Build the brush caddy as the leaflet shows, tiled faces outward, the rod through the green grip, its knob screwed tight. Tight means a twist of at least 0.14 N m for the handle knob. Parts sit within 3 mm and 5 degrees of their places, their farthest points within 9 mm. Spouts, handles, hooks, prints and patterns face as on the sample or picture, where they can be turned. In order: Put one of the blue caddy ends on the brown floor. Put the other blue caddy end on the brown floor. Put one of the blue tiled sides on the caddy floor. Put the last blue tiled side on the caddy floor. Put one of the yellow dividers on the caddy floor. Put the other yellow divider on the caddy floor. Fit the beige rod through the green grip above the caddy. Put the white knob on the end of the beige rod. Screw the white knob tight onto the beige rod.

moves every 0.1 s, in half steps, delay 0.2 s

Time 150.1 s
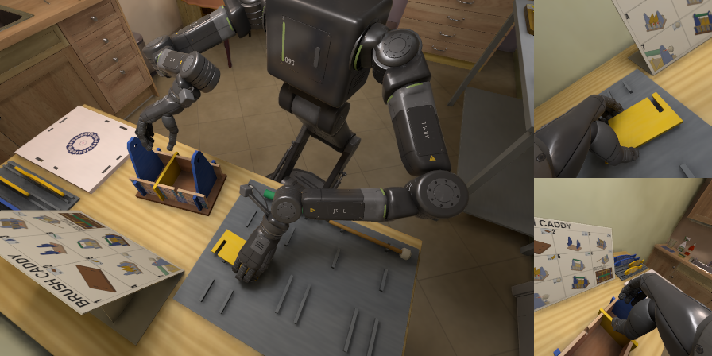C556 R431620359484593468403480490035t515522624i521572626m504572625r488573622l472575610e420604438 L489670300483598509553502585069t517493625i521410625m504409625r487409622l473412609e589611315

R525464497521470513500e490420487
R527464498520472511500e493418490
R527464498520472511500e499418490 Lt498453488i500529497m501509499
R525466497521472513500e500414494
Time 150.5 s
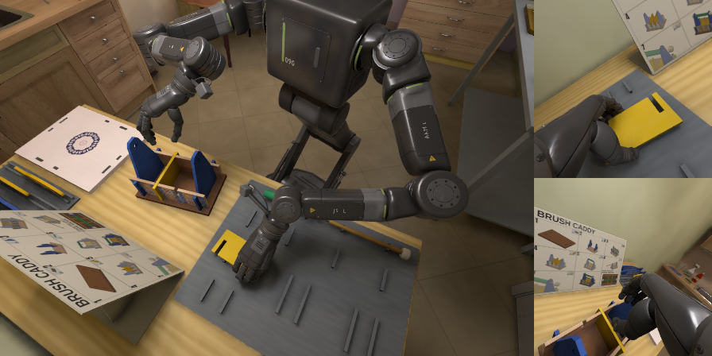C556 R436613358481596479410474466036t515522624i521572626m504572625r488573622l472575610e418591435 L489670300483598509553502585069t516493625i521410625m504409625r487409622l473412609e589611315

R524468498521472513500e504416496 Le500498500
R525468500520472514500e507430496
R525470500520470514500
R524470498520470514500
